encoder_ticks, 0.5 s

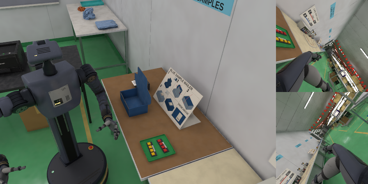R joints -30 94 -50 119 91 88 65, 341 -393 144, 75 65 11, 64 -76 7, 96, tips 15 -12 123, 21 106 124, 4 106 125, -13 107 122, -28 104 102. L joints -24 24 -13 130 1 -3 109, 427 109 177, 46 -87 15, -88 -47 -1, 96, tips 15 12 123, 21 -106 124, 4 -106 125, -13 -107 122, -28 -104 102. Torso joints 683. Base. Camera 1182 -307 1131, -59 53 -61, 67 75 0
1708,3122,1476,3404,3078,3047,2793,96,15,-12,123,21,106,124,4,106,125,-13,107,122,-28,104,102,1775,2322,1898,3528,2063,2018,3290,96,15,12,123,21,-106,124,4,-106,125,-13,-107,122,-28,-104,102,683,0,0,2048

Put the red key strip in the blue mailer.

1709,3121,1476,3404,3078,3046,2792,96,15,-12,123,21,106,124,4,106,125,-13,107,122,-28,104,102,1774,2323,1899,3529,2063,2019,3290,96,15,12,123,21,-106,124,4,-106,125,-13,-107,122,-28,-104,102,683,-2,0,2231
